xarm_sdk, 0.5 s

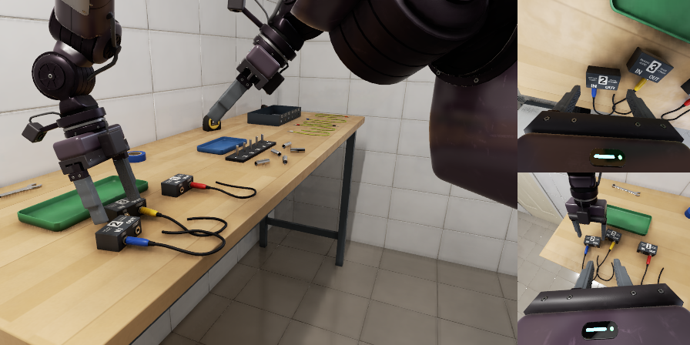R 386 315 209, 20 64 -74, 95 -30 0, 36. L 391 484 66, -16 -25 -96, 85 -52 0, 86. Camera -199 458 301, 89 -33 -31, -34 -94 1
right.set_servo_cartesian([386.3, 314.6, 208.9, 180.0, -41.9, 72.3])
right.set_gripper_position(279)
left.set_servo_cartesian([391.1, 483.6, 65.6, -179.7, 17.1, 58.8])
left.set_gripper_position(665)

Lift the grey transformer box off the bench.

right.set_servo_cartesian([386.3, 314.7, 208.9, 180.0, -41.9, 72.3])
left.set_servo_cartesian([390.6, 488.2, 18.5, -179.7, 17.1, 57.3])
